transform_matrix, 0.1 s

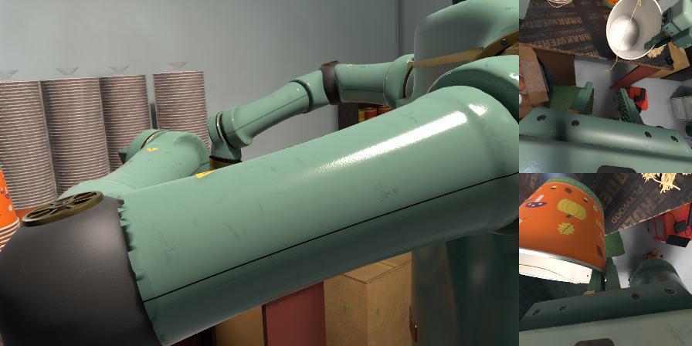R 500 -293 165, 24 2 -97, -79 -58 -20, 5. L 493 -34 228, 33 -63 -71, -81 -57 13, 46. Camera 230 590 467, 18 -96 -20, -98 -18 -6
right matrix: 0.572 -0.786 0.235 0.500 -0.811 -0.584 0.019 -0.293 0.122 -0.202 -0.972 0.165; gripper: 0.005
left matrix: 0.486 -0.811 0.325 0.493 -0.529 -0.569 -0.629 -0.034 0.696 0.134 -0.706 0.228; gripper: 0.046

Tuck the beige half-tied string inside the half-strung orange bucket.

right matrix: 0.516 -0.837 0.183 0.487 -0.856 -0.500 0.128 -0.272 -0.016 -0.223 -0.975 0.176; gripper: 0.000
left matrix: 0.375 -0.875 0.306 0.494 -0.525 -0.473 -0.708 -0.034 0.764 0.105 -0.637 0.208
